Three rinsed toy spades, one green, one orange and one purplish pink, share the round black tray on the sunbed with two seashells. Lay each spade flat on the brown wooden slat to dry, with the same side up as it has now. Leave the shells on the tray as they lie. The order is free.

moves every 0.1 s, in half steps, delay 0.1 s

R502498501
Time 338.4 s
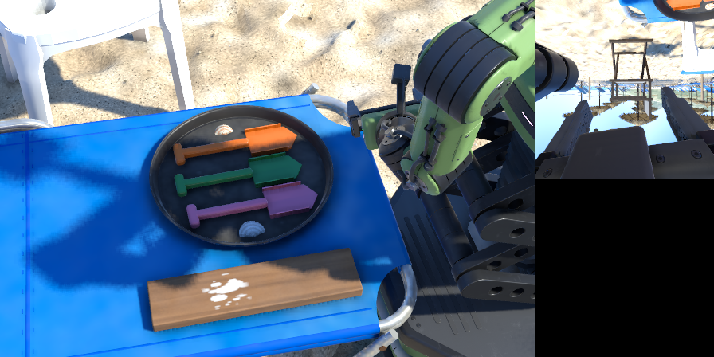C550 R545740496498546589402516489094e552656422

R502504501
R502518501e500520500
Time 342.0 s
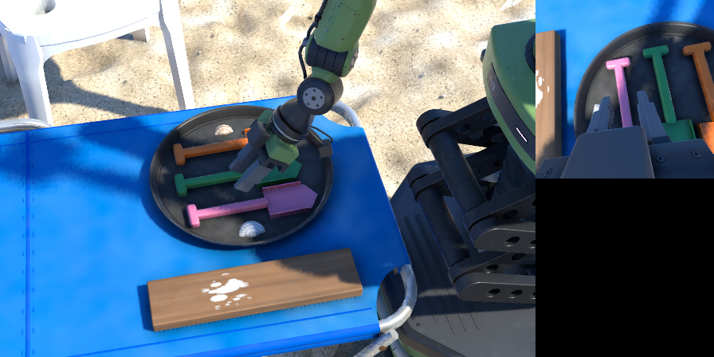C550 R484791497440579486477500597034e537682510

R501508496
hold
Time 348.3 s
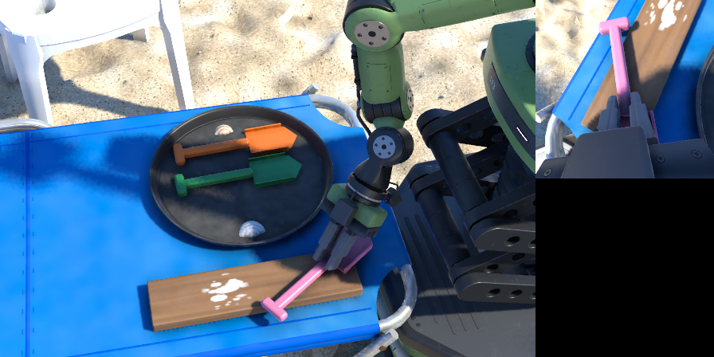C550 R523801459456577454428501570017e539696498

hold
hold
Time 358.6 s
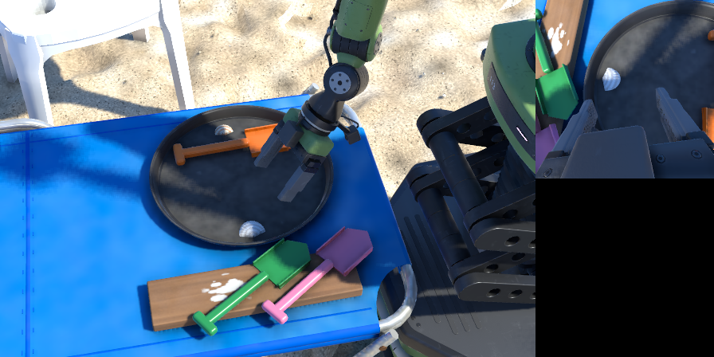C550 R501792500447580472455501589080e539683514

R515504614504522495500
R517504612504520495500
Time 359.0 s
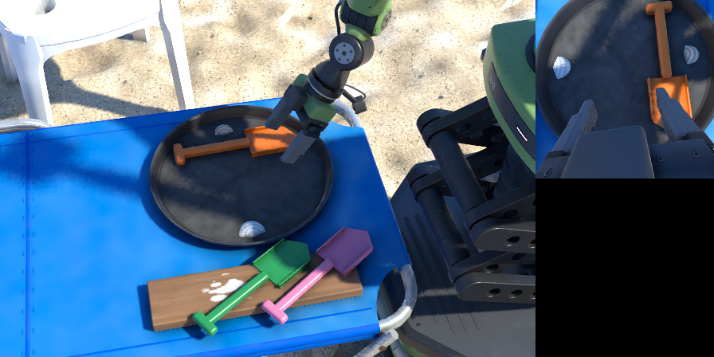C550 R504793524446583483470500595080e546683525

R512500580503510497500
R510500554501504498500
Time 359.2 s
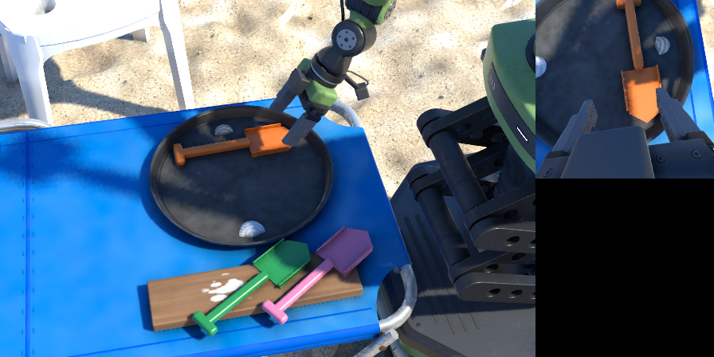C550 R505793535446583486476500597080e550685529

R506498528
R501498508
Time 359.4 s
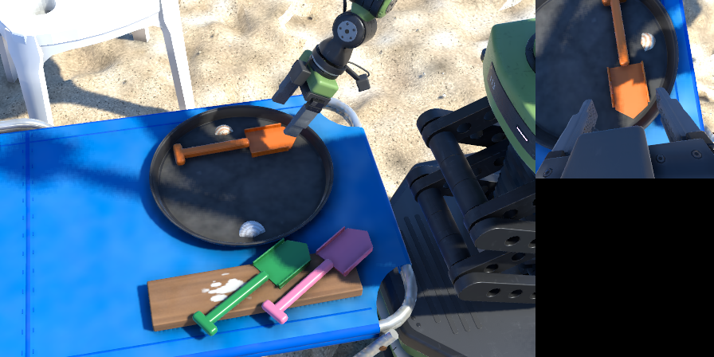C550 R506793540447584487476500597080e553686532

hold
hold
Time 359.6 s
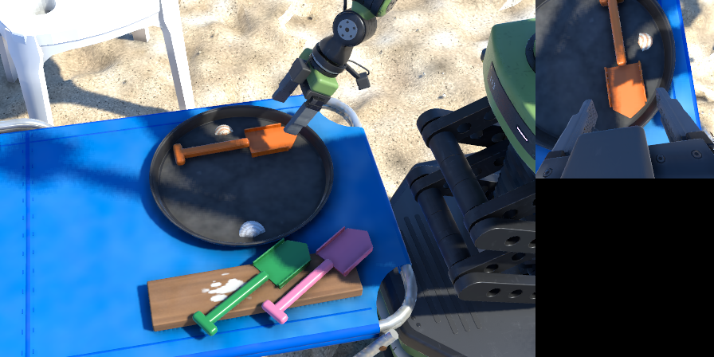C550 R506793541447584487476500597080e553686532

hold
hold
R488516495500502500500
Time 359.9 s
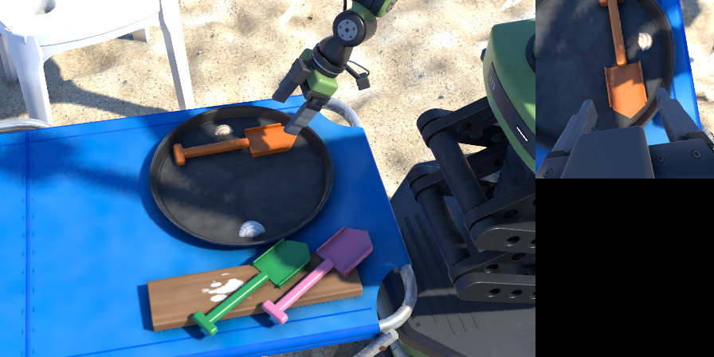C550 R506794540447584487476500597080e553686532

R477536494
R472550493
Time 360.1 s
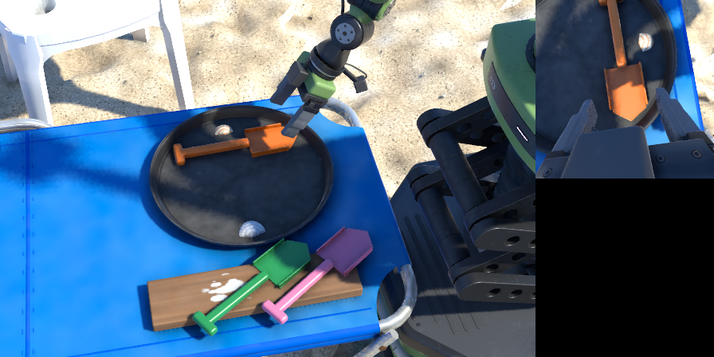C550 R505795540447584487477500597080e554688532

R474552494
R481542498
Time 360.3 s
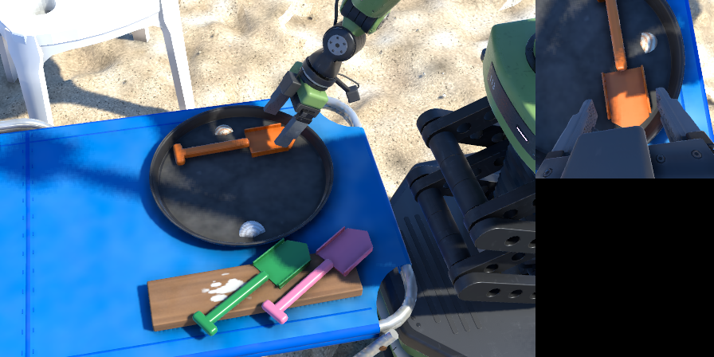C550 R501802539447584487477500597080e556695529

R490526500
R497512500
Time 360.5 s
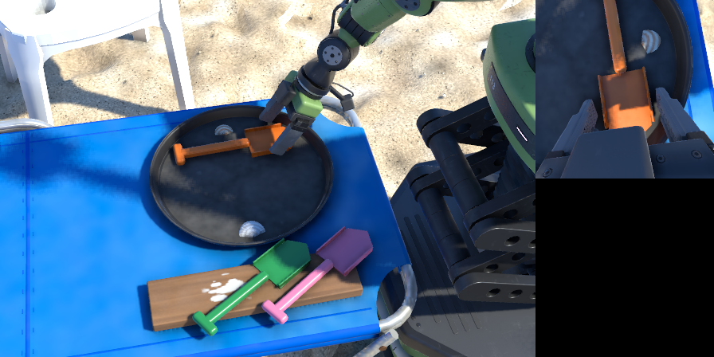C550 R499806539447584487477500597080e559704527

hold
hold
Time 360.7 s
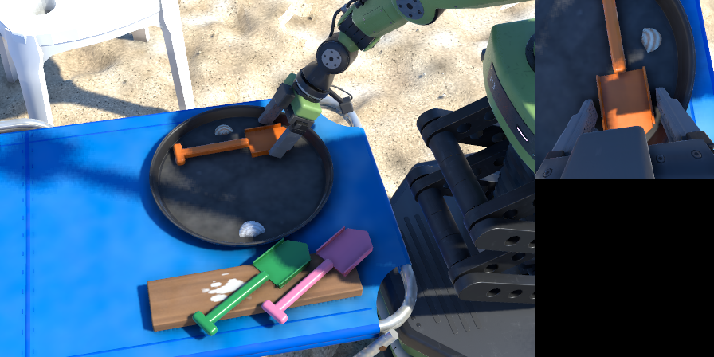C550 R499808539447584487477500597080e561707526

R500496500502500501460
R500496500502500501460
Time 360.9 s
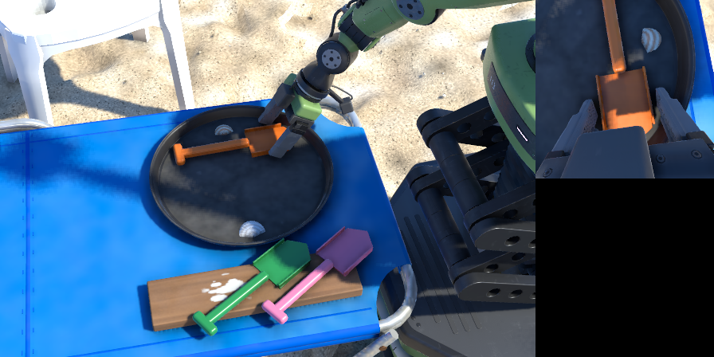C550 R499808539447584487477500597080e561707526

R501498498499500502460
R501498498
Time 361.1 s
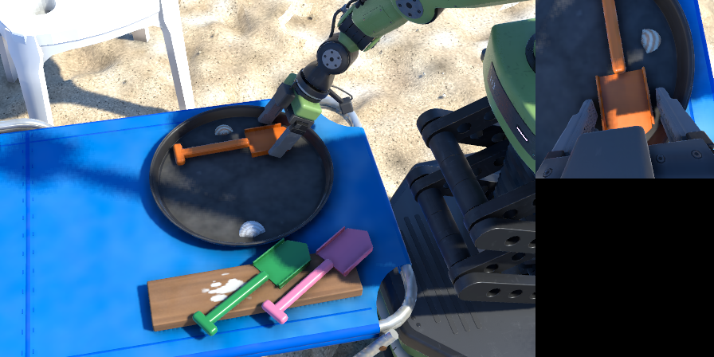C550 R499808539446583488477500597080e561707526

R501498498500500500460
R500496500500500500460
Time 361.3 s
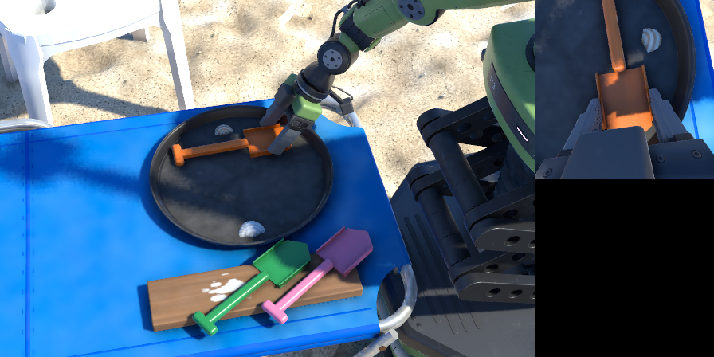C550 R499808539446583487477500597062e561708526

R500496500500500500490
R500498500500500500490
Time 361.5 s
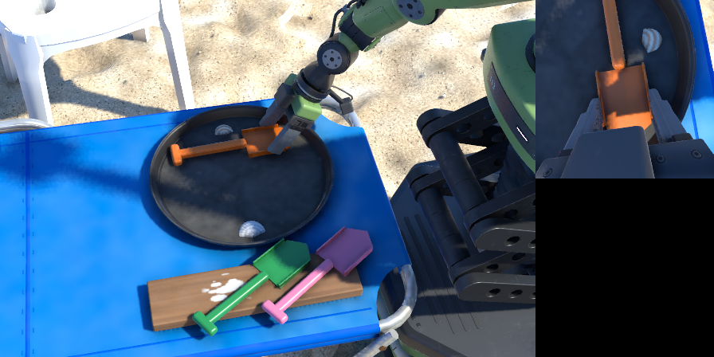C550 R499808539446583487477500597061e561707526

R500498500502500501490
hold
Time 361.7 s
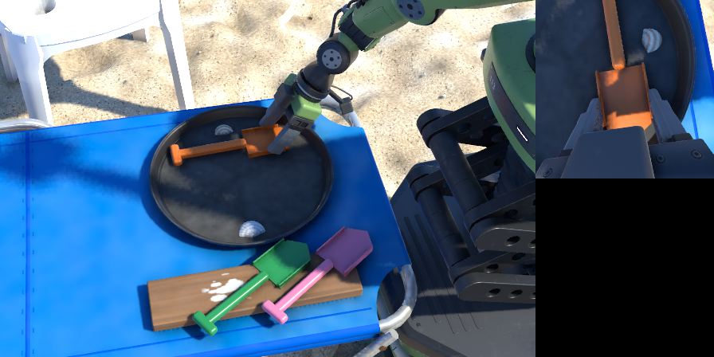C550 R499808539446583487477500597061e561707526

hold
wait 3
R500474500
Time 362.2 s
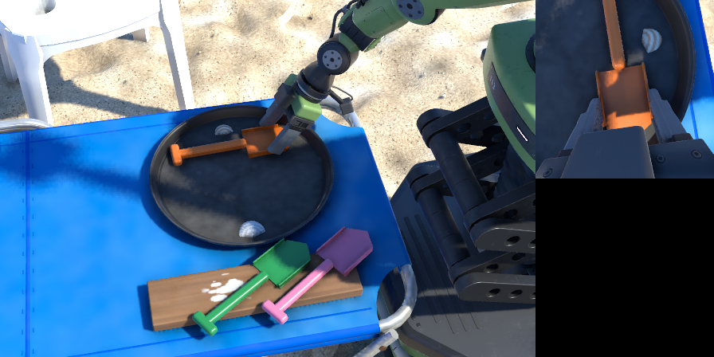C550 R499808539446583488477500597061e561707526

R498448496
R492428475500496500500
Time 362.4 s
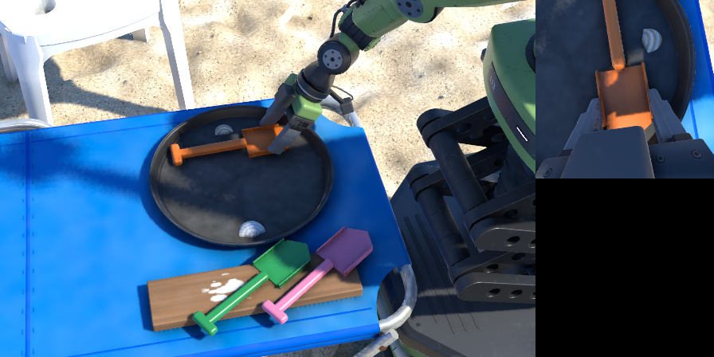C550 R499806539446583488477500597061e559704526

R487424450498490499500
R478446423498484499500
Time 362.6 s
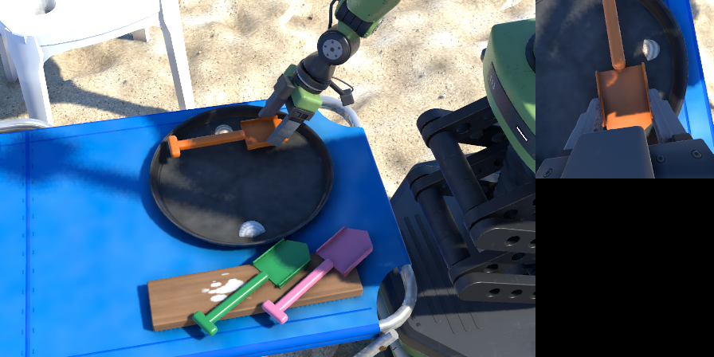C550 R498799537446583487476499597061e553694528

R472476402500480500500
R470494392500478500500
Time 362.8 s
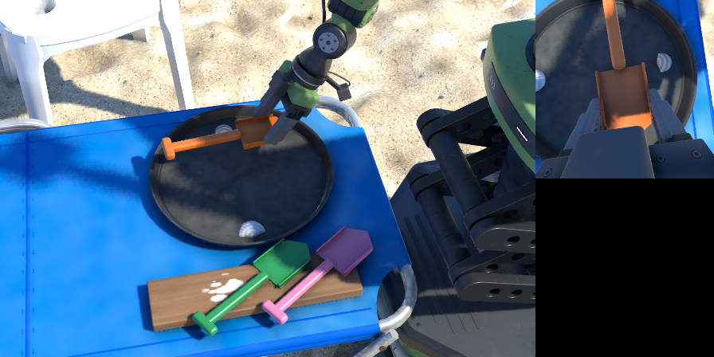C550 R496793529447583484471500596061e547685525

R468498391500476500500
R470500392499476502500
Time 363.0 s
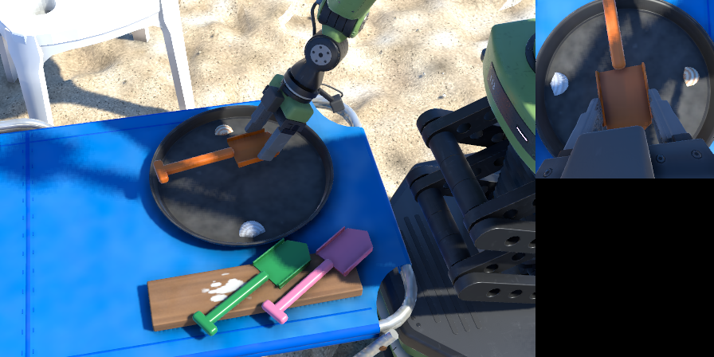C550 R493792517449584480463500593061e542684519

R470500392499476502500
R471498393500476500500
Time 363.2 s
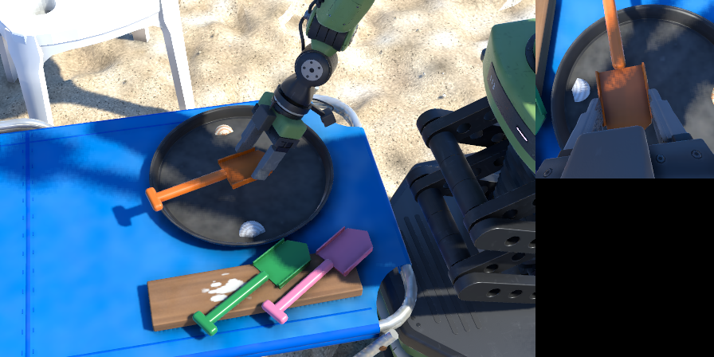C550 R490792508450584476457500590061e539684512

R471498393500478500500
R471500393500478500500
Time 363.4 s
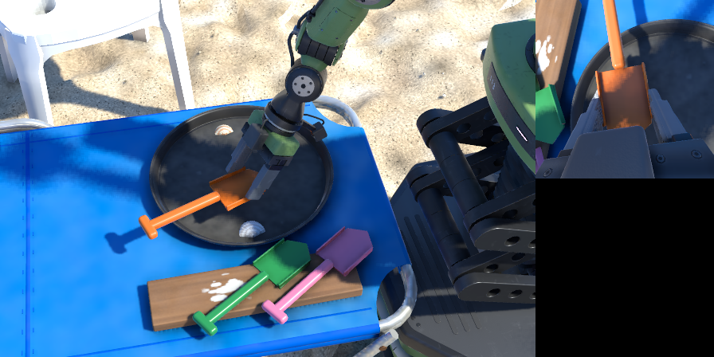C550 R486793494453583471447500585061e537685506

R468502394499478502500
R470504398499478502500
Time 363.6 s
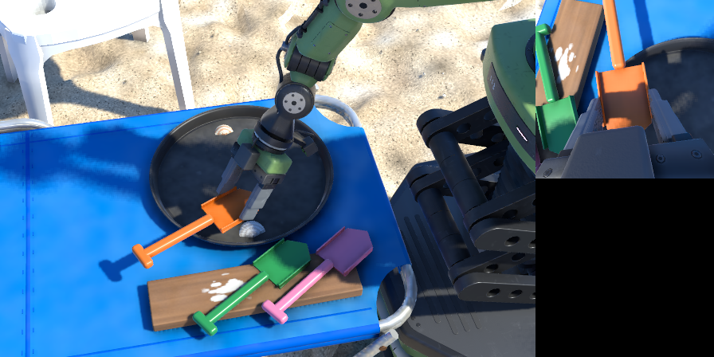C550 R483793482456584467440500580061e535686499

R474508406500482500500
R480510427500490500500
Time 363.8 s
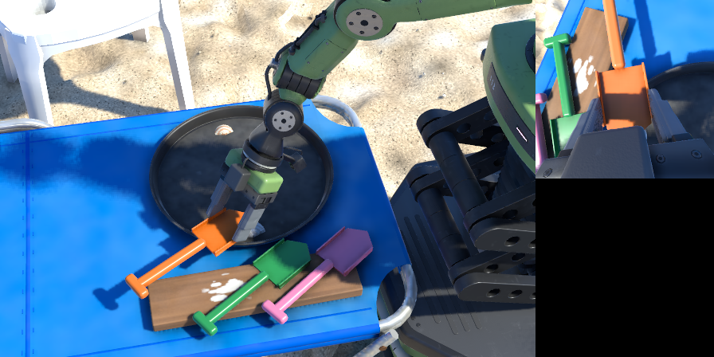C550 R479794471459583463434500575061e534689493

R485508449499496502500
R492504475
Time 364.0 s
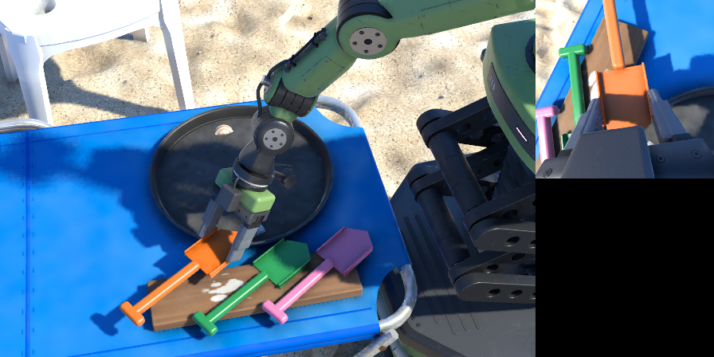C550 R477795462461584462430500572061e535693488

hold
hold
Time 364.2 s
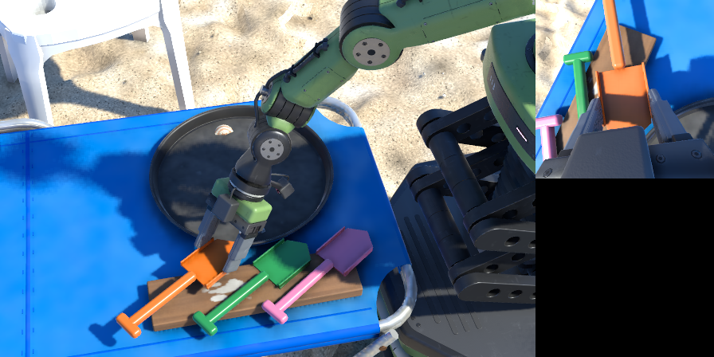C550 R476796459461583461430500571061e536695486

hold
R504514501
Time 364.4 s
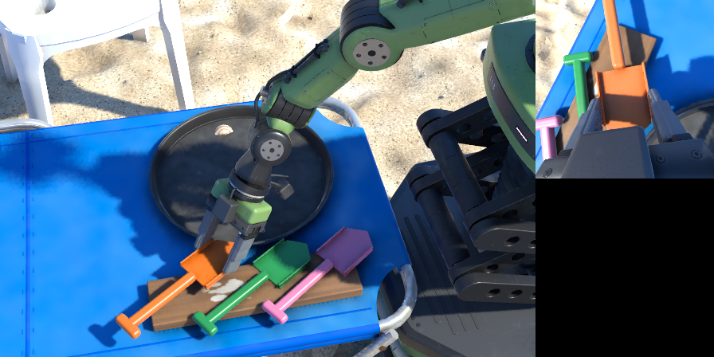C550 R476796459461583461430500571061e536695486

R506530502501498498500
R506532502
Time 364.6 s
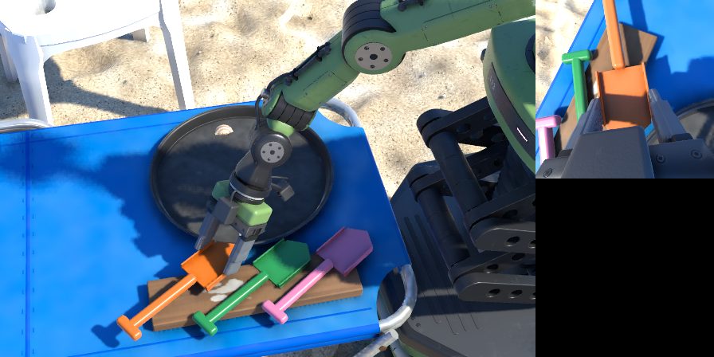C550 R476797459461583461430500571061e537697486

R503522503502500501519
R502510501
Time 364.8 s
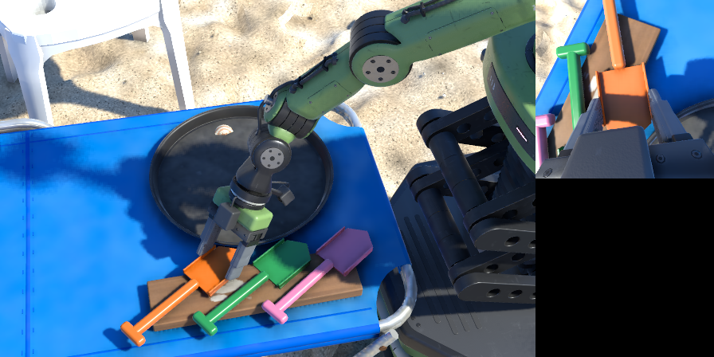C550 R477801459462584461429501571061e540703486

hold
hold
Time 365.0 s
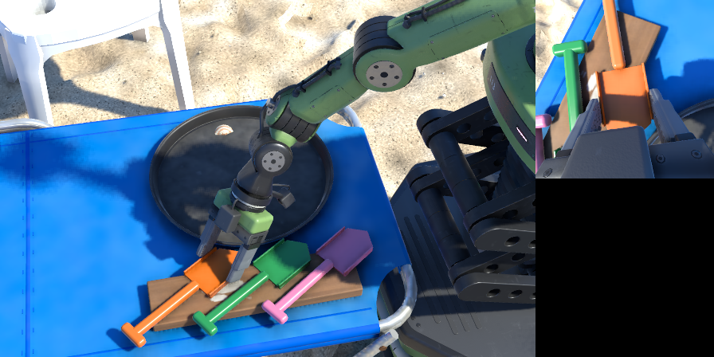C550 R477803459461584462429500571065e541705485

hold
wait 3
R503476503
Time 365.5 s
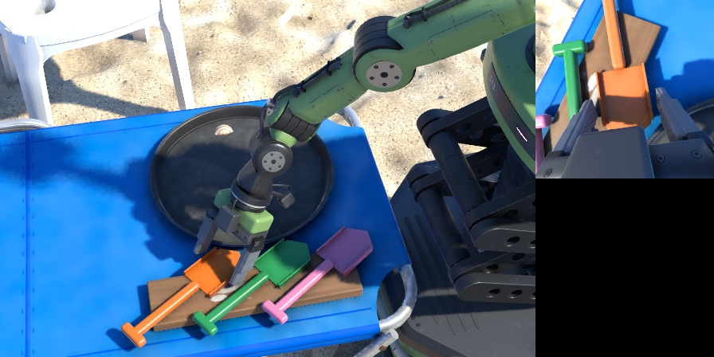C550 R477803459461584462429500571080e541705485

R509452508500500500514
R516428518
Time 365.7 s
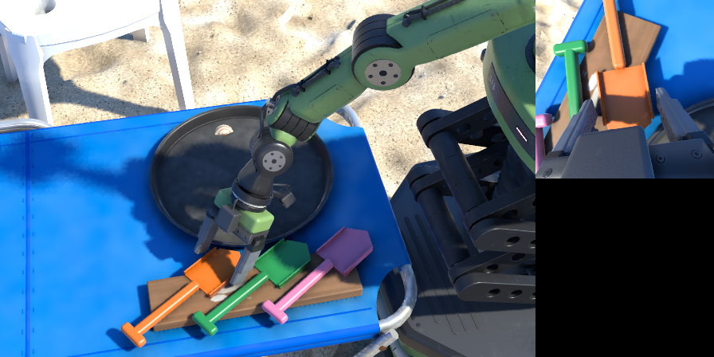C550 R477802459461584462429500571080e539702486

R528416526
R536412535
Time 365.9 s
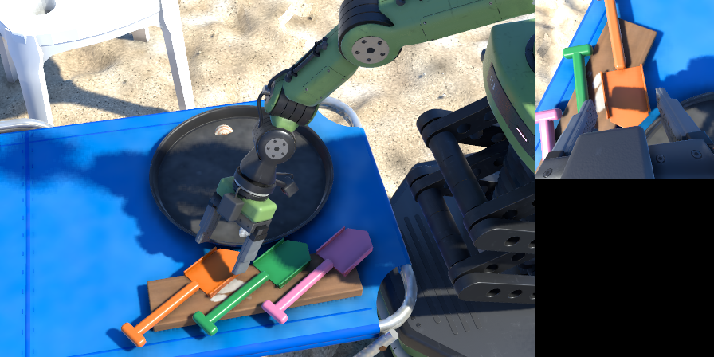C550 R479795461461584462430499571080e534690486

R539420537
R533438532
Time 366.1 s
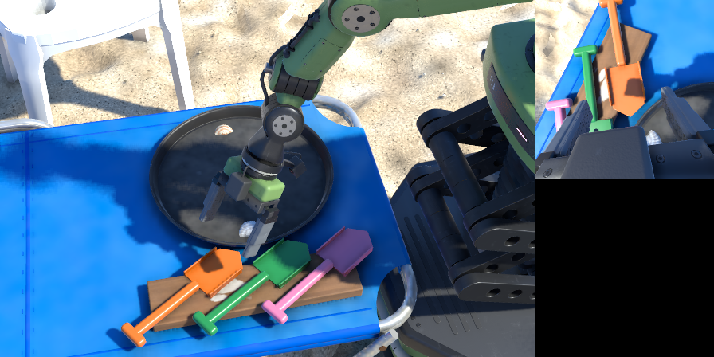C550 R482785465461584462430499571094e530678488

R522456523
R513476513
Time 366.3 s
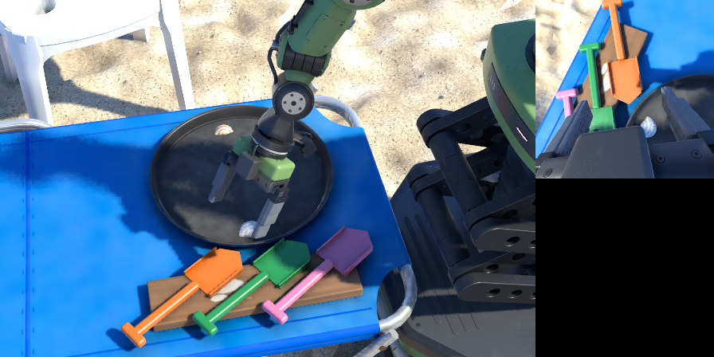C550 R486778468461584462430499571094e530669490

hold
hold
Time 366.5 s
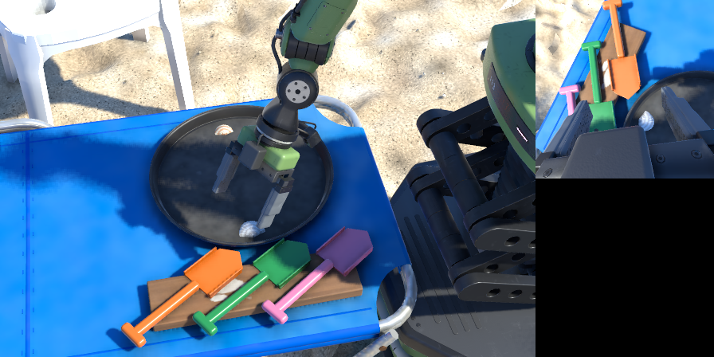C550 R487775470461584462430499571094e529666491

hold
hold
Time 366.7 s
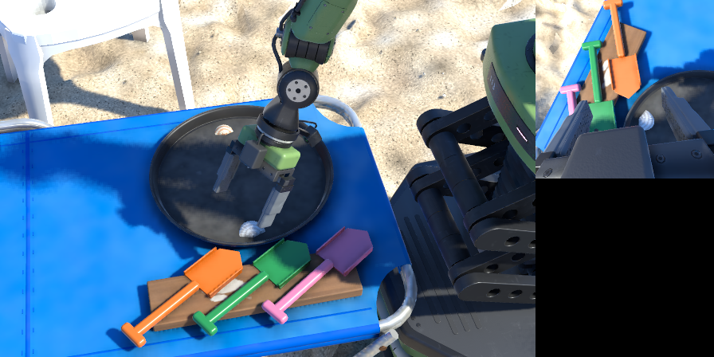C550 R487775470461584462430500571094e529666491

hold
hold
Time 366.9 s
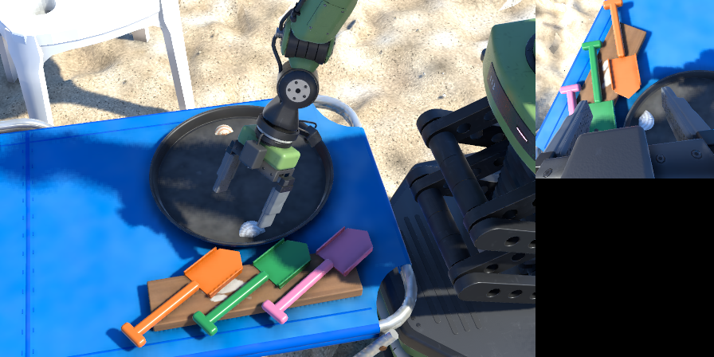C550 R487775470461584462430500571094e529666491

hold
hold
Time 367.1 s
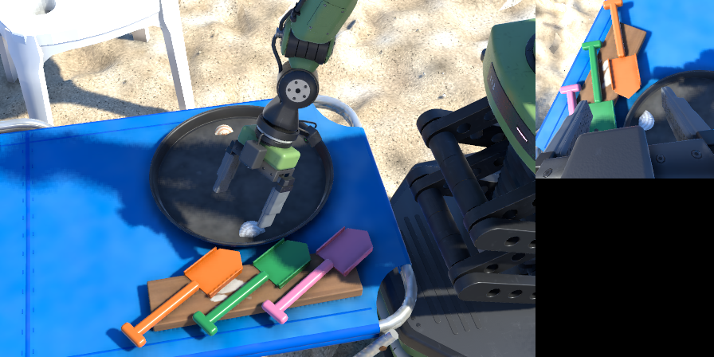C550 R487775470461584462429500571094e529666491

hold
hold
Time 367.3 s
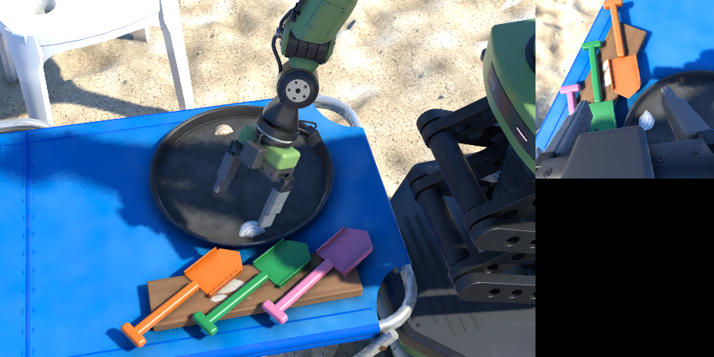C550 R487775470461584462429500571094e529666491

done
